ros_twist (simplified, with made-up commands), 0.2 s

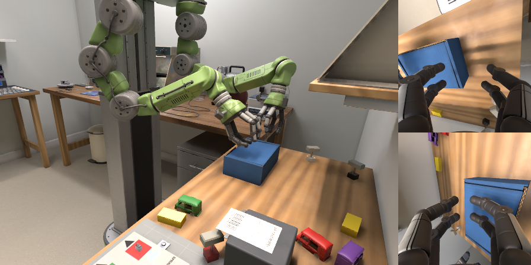R 502 -56 915, 70 0 -72, -72 -1 -70, 19, tips 19 -18 146, 18 17 147, -18 18 147, -18 -17 147. L 503 153 892, -2 -31 -95, 27 91 -30, 75, tips 19 47 146, 18 -44 147, -18 -44 147, -18 42 147. Base. Camera 731 -765 1199, -49 80 -34, 85 53 3

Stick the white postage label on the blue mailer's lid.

right_twist: {linear: {x: 0.059, y: -0.108, z: 0.014}, angular: {x: 0.02, y: -0.96, z: 0.00}}
right_gripper: {position: 0.020}
right_thumb: {thumb_x: 0.000, thumb_y: 0.000, thumb_z: 0.000}
right_index: {index_x: 0.000, index_y: 0.000, index_z: 0.000}
right_middle: {middle_x: 0.000, middle_y: 0.000, middle_z: 0.000}
right_ring: {ring_x: 0.000, ring_y: 0.000, ring_z: 0.000}
left_twist: {linear: {x: 0.057, y: -0.027, z: 0.042}, angular: {x: 0.18, y: -0.20, z: -0.59}}
left_gripper: {position: 0.067}
left_thumb: {thumb_x: 0.000, thumb_y: -0.013, thumb_z: 0.000}
left_index: {index_x: 0.000, index_y: 0.015, index_z: 0.000}
left_middle: {middle_x: 0.000, middle_y: 0.015, middle_z: 0.000}
left_ring: {ring_x: 0.000, ring_y: -0.014, ring_z: 0.000}
cmd_vel: {linear: {x: 0.000, y: 0.000}, angular: {z: 0.00}}
